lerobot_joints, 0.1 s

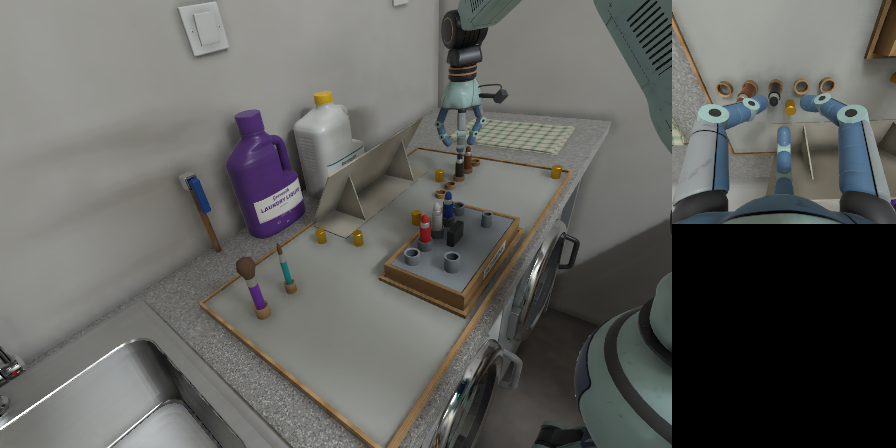R joints 36 32 82 5 62 -96, 449 -330 123, -1 1 -100, 53 85 0, 43, tips 0 -29 147, 26 15 146, -25 15 147. Torso joints 296. Base. Camera 96 469 475, 61 -58 -55, -75 -65 -15
{"j1.pos": 36.4, "j2.pos": 31.9, "j3.pos": 81.9, "j4.pos": 4.5, "j5.pos": 62.1, "j6.pos": -96.1, "grip.pos": 30, "thumb_x.pos": 0.0, "thumb_y.pos": -29.5, "thumb_z.pos": 146.9, "index_x.pos": 25.5, "index_y.pos": 14.8, "index_z.pos": 146.3, "middle_x.pos": -25.4, "middle_y.pos": 14.6, "middle_z.pos": 146.6, "t1.pos": 295.7, "forward.pos": 0.0, "left.pos": 0.0, "turn_left.pos": 0.0}

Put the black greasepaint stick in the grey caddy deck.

{"j1.pos": 37.0, "j2.pos": 34.5, "j3.pos": 80.3, "j4.pos": 4.4, "j5.pos": 60.5, "j6.pos": -96.5, "grip.pos": 30, "thumb_x.pos": 0.0, "thumb_y.pos": -29.5, "thumb_z.pos": 146.1, "index_x.pos": 25.8, "index_y.pos": 15.1, "index_z.pos": 146.2, "middle_x.pos": -25.5, "middle_y.pos": 14.6, "middle_z.pos": 146.5, "t1.pos": 295.7, "forward.pos": 0.0, "left.pos": 0.0, "turn_left.pos": 0.0}
